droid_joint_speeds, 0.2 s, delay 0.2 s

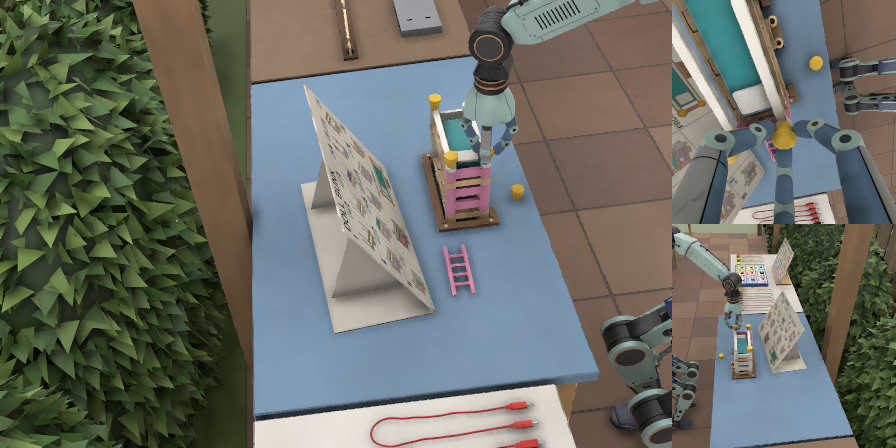R joints 23 17 98 5 56 -158, 436 -185 184, 0 0 -100, -67 74 0, 23, tips 0 -20 147, 18 10 147, -16 10 148. Torso joints 196. Base. Camera 720 925 1164, 1 -70 -71, -99 8 -10

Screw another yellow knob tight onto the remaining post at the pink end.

[-0.01, 0.01, 0.00, -0.01, -0.01, 1.99, 0.97, 0.000, 0.031, -0.016, -0.032, -0.022, -0.032, 0.028, -0.018, -0.027, 0.000, 0.000, 0.000, 0.00]
